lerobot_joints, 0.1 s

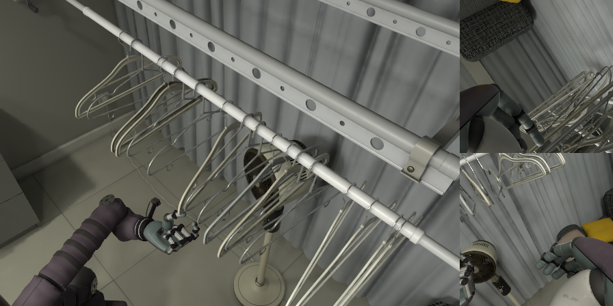R joints -47 -31 -1 106 -4 54 61, 341 -71 1151, -3 87 -50, 100 1 -5, 114, tips 15 -24 137, 21 109 141, 4 109 141, -13 110 136, -28 111 118. L joints 86 -67 28 134 132 91 97, 428 196 1181, 48 -16 86, -75 43 50, 9, tips 15 -24 140, 15 -61 141, 7 -35 80, -9 -32 70, -22 -32 63. Torso joints 229. Camera 521 -338 1962, 1 70 -71, 100 2 3
{"right_j1.pos": -46.9, "right_j2.pos": -30.6, "right_j3.pos": -1.4, "right_j4.pos": 106.2, "right_j5.pos": -4.3, "right_j6.pos": 54.3, "right_j7.pos": 61.2, "right_grip.pos": 100, "right_thumb_x.pos": 15.1, "right_thumb_y.pos": -24.4, "right_thumb_z.pos": 137.4, "right_index_x.pos": 21.1, "right_index_y.pos": 109.2, "right_index_z.pos": 140.6, "right_middle_x.pos": 3.9, "right_middle_y.pos": 109.5, "right_middle_z.pos": 140.5, "right_ring_x.pos": -12.6, "right_ring_y.pos": 110.0, "right_ring_z.pos": 135.9, "right_little_x.pos": -28.1, "right_little_y.pos": 111.1, "right_little_z.pos": 118.2, "left_j1.pos": 86.0, "left_j2.pos": -67.5, "left_j3.pos": 28.3, "left_j4.pos": 133.6, "left_j5.pos": 132.3, "left_j6.pos": 90.8, "left_j7.pos": 96.6, "left_grip.pos": 8, "left_thumb_x.pos": 14.7, "left_thumb_y.pos": -24.0, "left_thumb_z.pos": 139.7, "left_index_x.pos": 15.0, "left_index_y.pos": -60.6, "left_index_z.pos": 140.6, "left_middle_x.pos": 6.7, "left_middle_y.pos": -35.3, "left_middle_z.pos": 79.8, "left_ring_x.pos": -8.9, "left_ring_y.pos": -32.4, "left_ring_z.pos": 70.3, "left_little_x.pos": -22.0, "left_little_y.pos": -31.8, "left_little_z.pos": 62.5, "t1.pos": 229.0}

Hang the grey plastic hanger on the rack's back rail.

{"right_j1.pos": -46.9, "right_j2.pos": -30.7, "right_j3.pos": -1.5, "right_j4.pos": 106.3, "right_j5.pos": -4.3, "right_j6.pos": 54.2, "right_j7.pos": 61.2, "right_grip.pos": 100, "right_thumb_x.pos": 15.1, "right_thumb_y.pos": -24.4, "right_thumb_z.pos": 137.4, "right_index_x.pos": 21.1, "right_index_y.pos": 109.2, "right_index_z.pos": 140.6, "right_middle_x.pos": 3.9, "right_middle_y.pos": 109.5, "right_middle_z.pos": 140.5, "right_ring_x.pos": -12.6, "right_ring_y.pos": 110.0, "right_ring_z.pos": 135.9, "right_little_x.pos": -28.1, "right_little_y.pos": 111.1, "right_little_z.pos": 118.2, "left_j1.pos": 86.2, "left_j2.pos": -65.3, "left_j3.pos": 38.5, "left_j4.pos": 132.3, "left_j5.pos": 145.9, "left_j6.pos": 84.5, "left_j7.pos": 98.8, "left_grip.pos": 8, "left_thumb_x.pos": 14.3, "left_thumb_y.pos": -23.9, "left_thumb_z.pos": 139.6, "left_index_x.pos": 14.8, "left_index_y.pos": -60.8, "left_index_z.pos": 140.6, "left_middle_x.pos": 6.7, "left_middle_y.pos": -35.3, "left_middle_z.pos": 79.9, "left_ring_x.pos": -8.9, "left_ring_y.pos": -32.4, "left_ring_z.pos": 70.3, "left_little_x.pos": -22.0, "left_little_y.pos": -31.8, "left_little_z.pos": 61.9, "t1.pos": 229.4}
